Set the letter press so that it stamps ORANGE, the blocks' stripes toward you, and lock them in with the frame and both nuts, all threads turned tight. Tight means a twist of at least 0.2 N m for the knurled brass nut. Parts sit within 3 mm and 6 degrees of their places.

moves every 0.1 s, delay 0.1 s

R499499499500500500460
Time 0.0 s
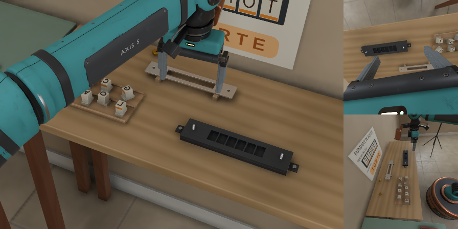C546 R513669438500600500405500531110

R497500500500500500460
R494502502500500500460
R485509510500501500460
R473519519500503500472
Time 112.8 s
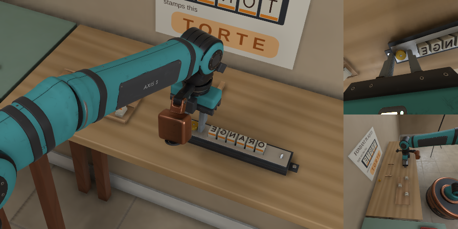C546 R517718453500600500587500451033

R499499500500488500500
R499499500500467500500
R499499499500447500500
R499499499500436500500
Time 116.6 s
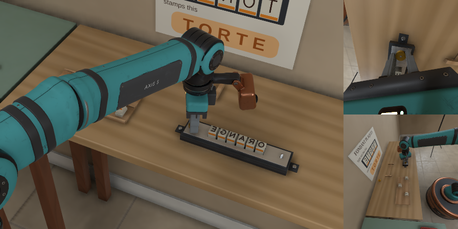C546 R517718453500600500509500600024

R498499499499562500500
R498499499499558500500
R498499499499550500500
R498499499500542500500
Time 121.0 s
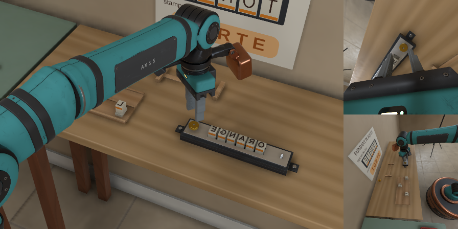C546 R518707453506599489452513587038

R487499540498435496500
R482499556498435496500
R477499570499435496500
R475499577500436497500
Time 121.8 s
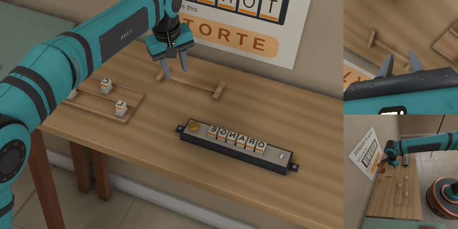C546 R505707494518598508412520456038

R470500579501445501500
R471503576501456501500
R475511566501470501500
R480519553501483501500
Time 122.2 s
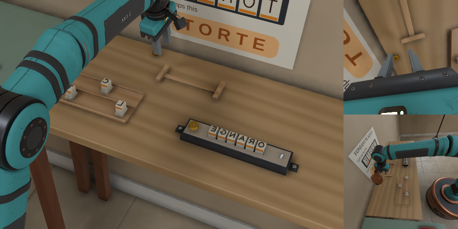C546 R496707521510598517454520413038

R487524535
R492524519501498500500
R496517508
R498510502
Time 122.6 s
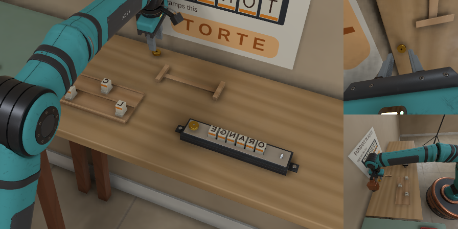C546 R492716532508598519463520409038

hold
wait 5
R500499499
hold
hold
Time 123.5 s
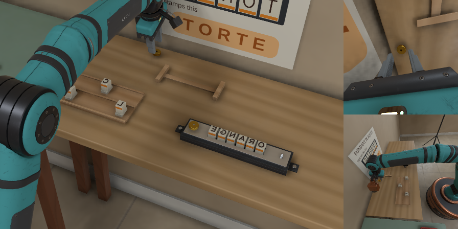C546 R492718533508598519463521409038

R500500499
R500501499
R501504499
R501508499
R501511499
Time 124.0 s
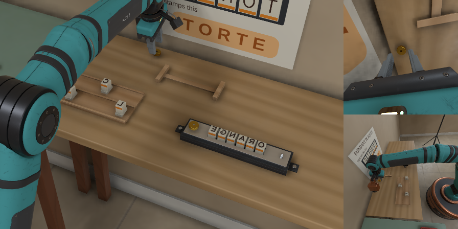C546 R492718533508598519463521409038

R500511499
R499508499
R499504499
hold
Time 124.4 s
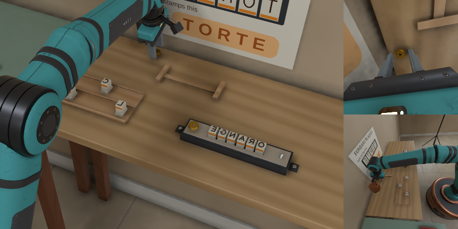C546 R492722533508598519463521409038

hold
R500499499500500500482
hold
hold
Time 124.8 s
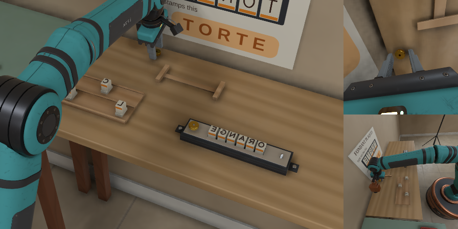C546 R492723533508598519463521409032

hold
hold
hold
R499499499500500500514
hold
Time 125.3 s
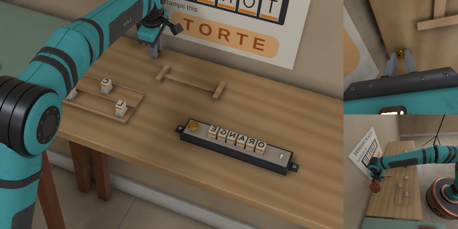C546 R492723533508598519463521409022

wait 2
R500499500
R500499501499500500500
R501499501498500501500
R500500501497500501500
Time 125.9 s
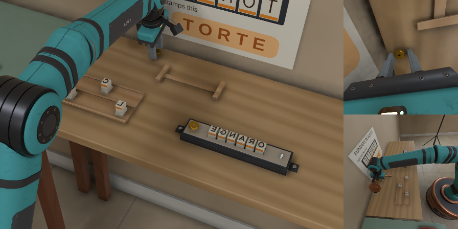C546 R492723533508598519463520409034

R500501501
R500501501
R500501500
hold
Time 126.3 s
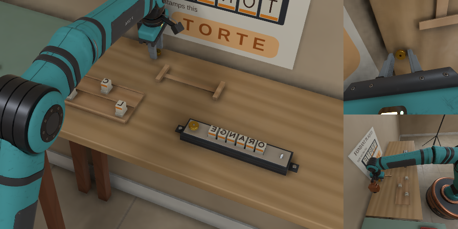C546 R492724533507598516463518409034

R500499499500500500485
hold
hold
R499499499
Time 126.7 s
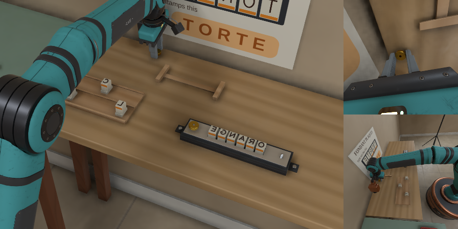C546 R493724533507598516463518409026

hold
R499499499500500500492
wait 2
R499495499
R500490499
R500477499
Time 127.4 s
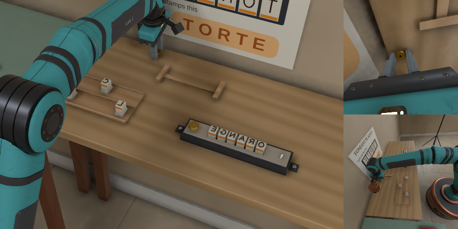C546 R493724533507598516463517409025

R501466497500499500504
R506459491500498500500
R513459482500496500500
R524469467500493500500
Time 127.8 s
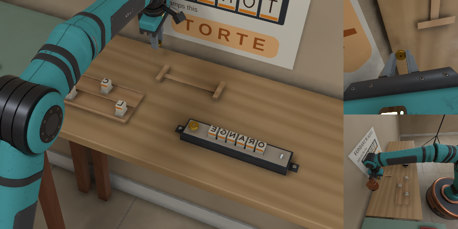C546 R494713532506598516464517408025

R534481453500491500500
R543492442500488500500
R547496437500487500500
R549498435499486500500
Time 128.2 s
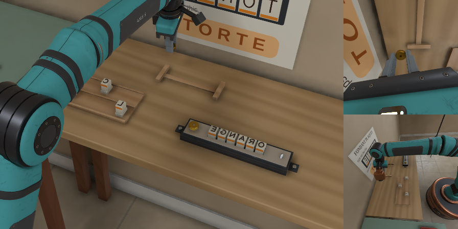C546 R505707517504598517475518405025

R549498434498487500500
R549499433497487500500
R549499433496487500500
R549499432495486500500
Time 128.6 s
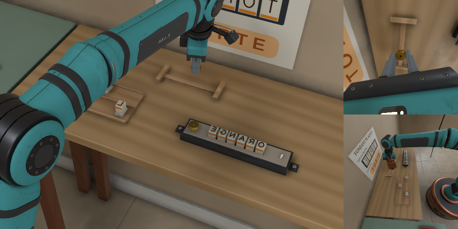C546 R522707494501599516491516402025

R549498432494486499500
R549499432494486499500
R549498433494487499500
R549499433494487499500
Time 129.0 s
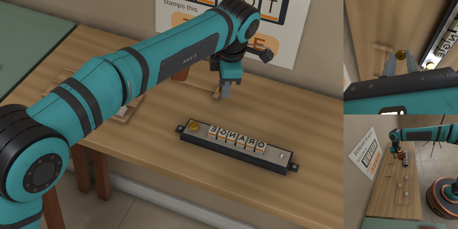C546 R538707471499599511507511401025

R549498433495486499500
R549499432495486498500
R548499434495487498500
R544501439495488498500
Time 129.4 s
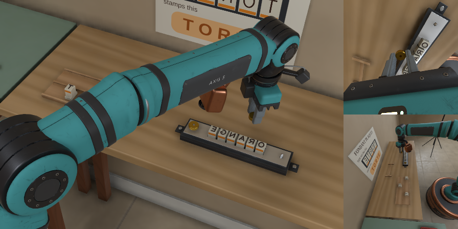C546 R555707449499600506524506403025

R538504448495490498500
R527510463496493499500
R517515477497495499500
R508515489
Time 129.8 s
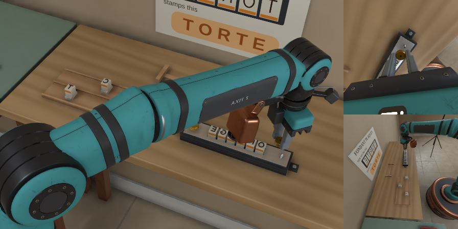C546 R567710432499600501534501406025

R502512496
hold
R499502500
hold
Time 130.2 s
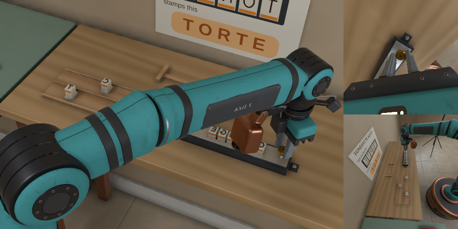C546 R569714431500600500536500407025

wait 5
R498498499
hold
hold
hold
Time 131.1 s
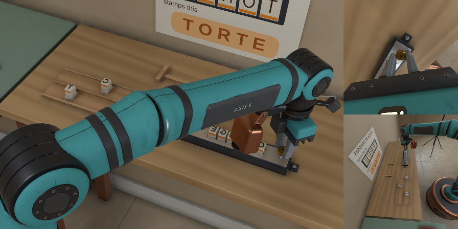C546 R568714431500600500536500407025

hold
R499499500
R499500500
R499502500
R499504500
R498505499
R498505499
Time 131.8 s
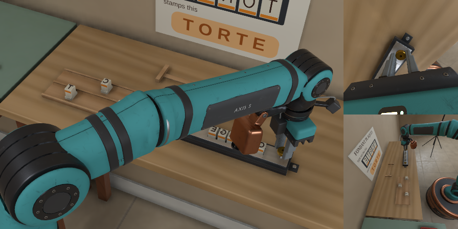C546 R569715431500600500536500407025

R498503499
R499502499
hold
hold
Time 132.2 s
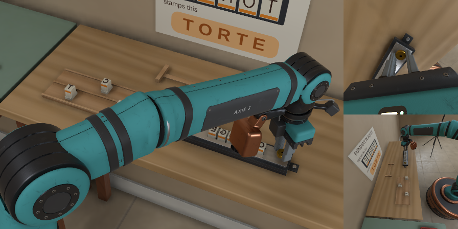C546 R568717431500600500536500407025

R499500499500523500500
R499500499500547500500
R499500499500565500500
R499500499500570500500
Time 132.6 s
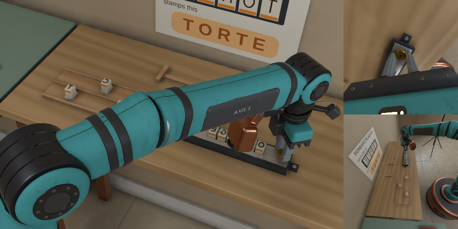C546 R568717431500600500515500401025

R499500499500571500500
R499500499500571500500
R498500499500572500500
R498500499500572500500
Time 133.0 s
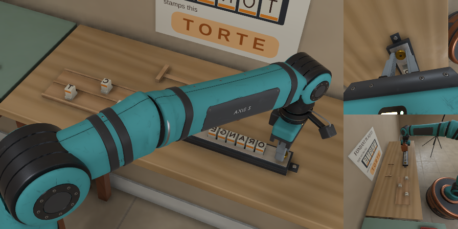C546 R569717431500600500438500422025

R498500499500572500500
R498500499500571500500
R498500498500571500500
R498500498500571500500
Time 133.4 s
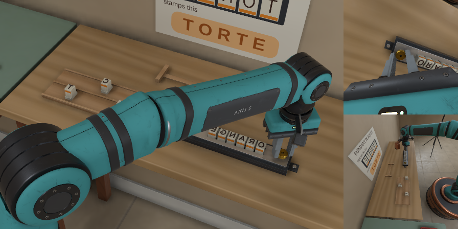C546 R569717431500600500400500494025

R498500498500572500500
R498500498499572500500
R498500499499572500500
R498500499499571500500
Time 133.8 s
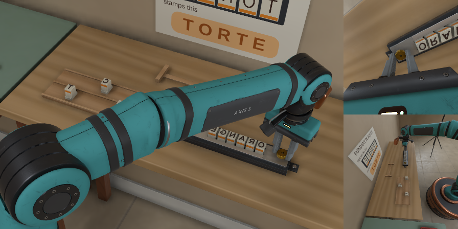C546 R569717431500600501429499570025

R498500499499571500500
R498500499499571500500
R498500499499572500500
R498500499500572500500
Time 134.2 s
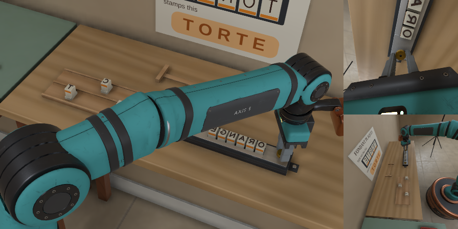C546 R569717431500600500504500600025

R498500499500572501500
R498500499500571501500
R498500499500571501500
R498500499499571501500
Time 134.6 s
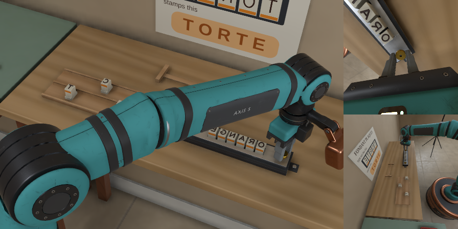C546 R569717431500600501577499564025

R498500499499572501500
R498500499500571501500
R498500500500566501500
R498500500500558501500
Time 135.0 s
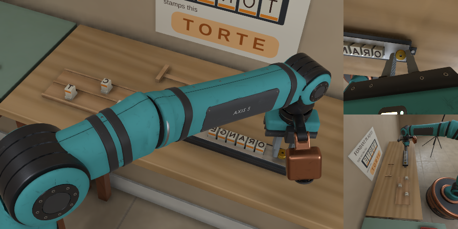C546 R569717431501600500599499486025

R498500500500544501500
R498500499500531501510
R498500499500517500508
hold
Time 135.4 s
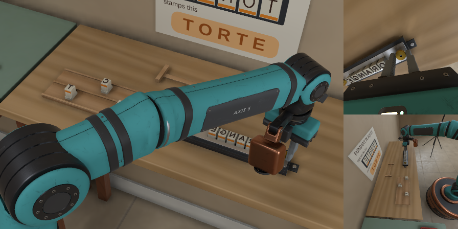C546 R568717431500600500575500434035

hold
R499498500500496500500
R499498500500477500500
R500498500500455500500
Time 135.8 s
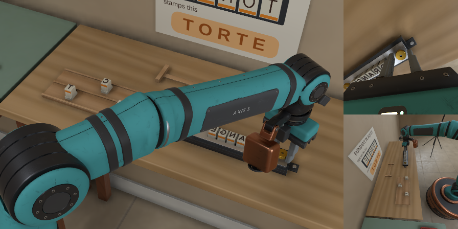C546 R568718431500600500571500430033

R499498500500438500500
R499498500500431500500
R499499500500429500500
R499499499500429500500
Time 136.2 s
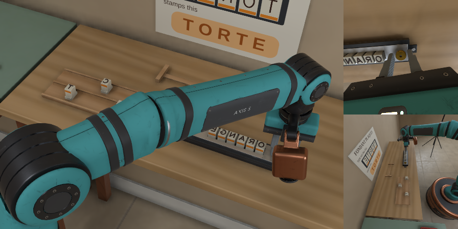C546 R568718431500600500599500483033

R499499499500429500500
R499498499500430500500
R499498499501430500500
R499498499501430500500
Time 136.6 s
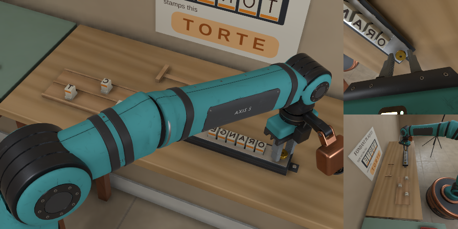C546 R569718431500600499578501562033

R498498499501429500500
R498498500501429499500
R498499500501429499500
R499499499500429499500
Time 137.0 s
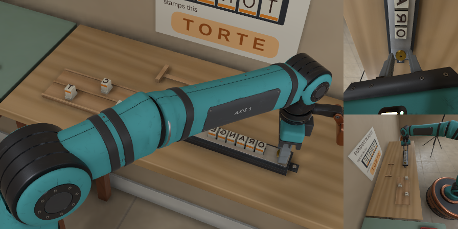C546 R568718431499600500507500600033

R499499499500429500500
R499498499500430500500
R499498500501430500500
R499498499501430500500
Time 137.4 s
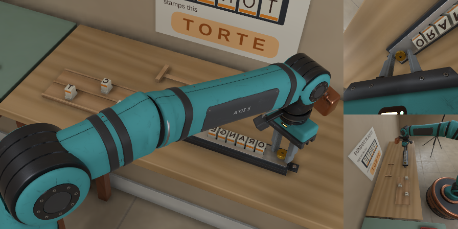C546 R568718431500600499430500572033

R499498499500429500500
R499498499500429500500
R499498500500429500500
R499498500500430500500
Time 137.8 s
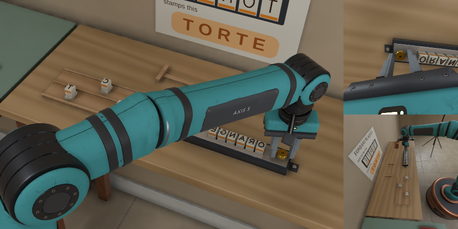C546 R568718431500600500400500497033

R499498499500430500500
R499499499500430501500
R499499499500429501500
R499499500500429500500
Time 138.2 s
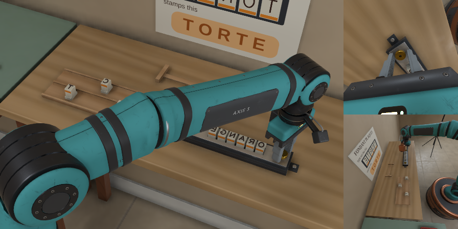C546 R568718431500600500435501424033

R499498500500429500500
R499498500500433500500
R499498499499453500500
R499499499499475500500
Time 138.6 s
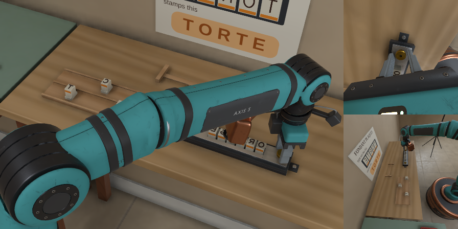C546 R568717431500600501513501401033

hold
hold
hold
hold
R499498500500500500487
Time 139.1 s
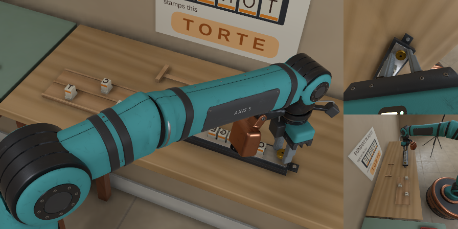C546 R568718431500600500534500406033

hold
hold
hold
R499498500501513499500
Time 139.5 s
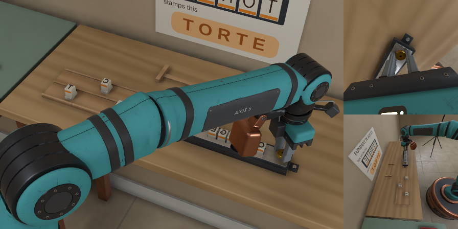C546 R568718431499600499534500406025

R499498500501535499500
R499498500500556499500
R499498500500566500500
R499498500501569500500
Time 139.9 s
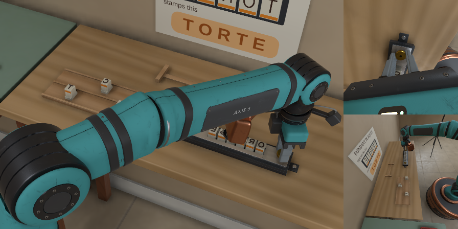C546 R569718431500600499492499400025

R499498499501570500500
R499498499501571500500
R499499499500571500500
R499499499500571499500
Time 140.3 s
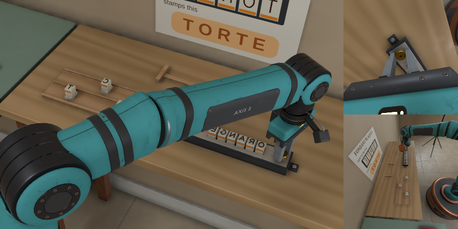C546 R569718431500600500421500438025

R499498499500571499500
R499498499500571499500
R498498499500571499500
R498498499500571499500
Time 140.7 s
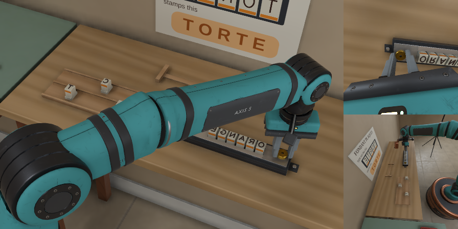C546 R569718431500600500401500517025

R498499499500571499500
R498498499500570500500
R498498499500570500500
R498498499499570500500
